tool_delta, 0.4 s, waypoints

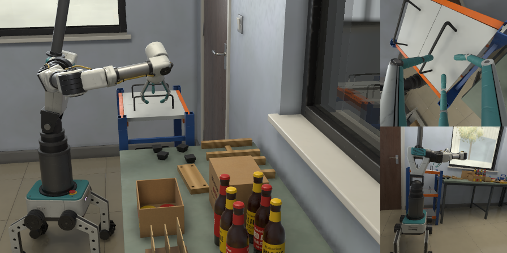R -169 661 2219, -10 82 57, 13 57 -81, 60, tips 0 -36 199, 31 18 199, -31 18 199. Base. Camera 1620, 0 34 94, 100 1 0

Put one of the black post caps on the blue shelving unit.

R497594483444510491502t500500500i501501500m499500500 B500500500
